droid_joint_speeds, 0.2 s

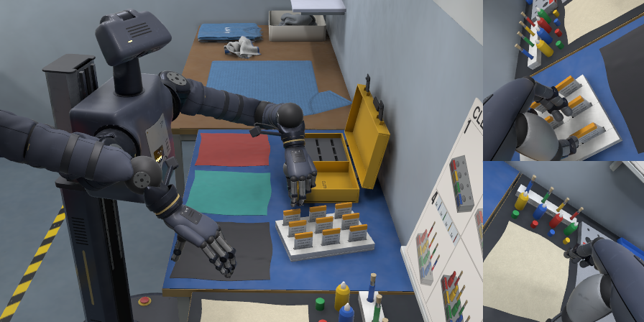R joints 30 134 -32 134 106 -34 26, 367 -395 211, 0 0 -100, 100 0 0, 96, tips 15 -12 123, 21 106 124, 4 106 125, -13 107 122, -28 104 102. L joints 61 34 -55 113 71 -78 5, 480 41 109, 0 0 -100, -45 89 0, 27, tips 15 -26 124, 23 -68 125, 6 -68 125, -10 -40 66, -21 -39 60. Torso joints 586. Base. Camera 681 -1268 946, -22 85 -48, 97 25 -1

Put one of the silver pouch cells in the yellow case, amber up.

[0.00, 0.00, -0.01, 0.00, 0.00, 0.00, -0.01, 0.00, 0.000, 0.000, 0.000, 0.000, 0.000, 0.000, 0.000, 0.000, 0.000, 0.000, 0.000, 0.000, 0.000, 0.000, 0.000, -0.08, 0.06, -0.10, 0.02, -0.06, 0.15, -0.08, 0.71, 0.000, 0.000, 0.000, 0.000, 0.000, 0.000, 0.000, 0.000, 0.000, 0.000, 0.000, 0.000, 0.000, 0.000, 0.000, 0.000, 0.000, 0.000, 0.00]
